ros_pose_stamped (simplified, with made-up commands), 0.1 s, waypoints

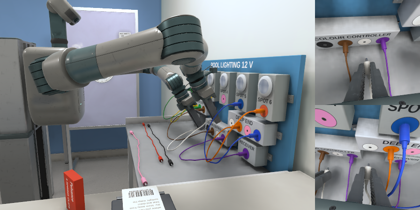R 695 -156 161, 50 7 -86, -1 -100 -9, 13. L 684 -21 89, 49 -16 -86, -1 -98 17, 14. Base. Camera 259 -982 388, 21 96 -18, 98 -21 0
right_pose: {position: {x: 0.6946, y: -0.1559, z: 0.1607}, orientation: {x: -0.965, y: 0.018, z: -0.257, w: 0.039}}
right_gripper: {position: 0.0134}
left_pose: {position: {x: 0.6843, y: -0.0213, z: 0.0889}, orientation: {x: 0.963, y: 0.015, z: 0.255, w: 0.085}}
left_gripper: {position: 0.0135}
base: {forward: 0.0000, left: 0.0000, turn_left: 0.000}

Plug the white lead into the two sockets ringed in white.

right_pose: {position: {x: 0.6998, y: -0.1559, z: 0.1519}, orientation: {x: -0.965, y: 0.017, z: -0.257, w: 0.040}}
right_gripper: {position: 0.0002}
left_pose: {position: {x: 0.6992, y: -0.0259, z: 0.0635}, orientation: {x: 0.962, y: 0.017, z: 0.257, w: 0.086}}
left_gripper: {position: 0.0000}
base: {forward: 0.0007, left: 0.0000, turn_left: 0.000}
